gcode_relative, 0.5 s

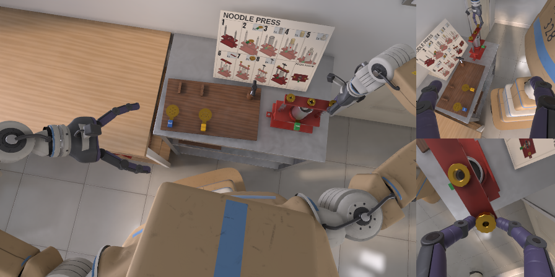R 315 -527 1016, 0 0 -100, 60 -80 0, 27, tips 0 -22 146, 0 22 146. L 289 96 1330, -3 -77 -64, -100 5 -1, 126, tips 0 75 146, 0 -74 147. Base. Camera 134 -27 1921, 19 -4 -98, -25 -97 0

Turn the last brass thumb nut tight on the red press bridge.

T1 G91 G1 X0.0 Y0.0 Z0.0 A0.0 B0.0 C0.0 S38.1
T1 M100 (thumb) 0.0 -5.2 0.2
T1 M100 (index) 0.0 3.8 0.2
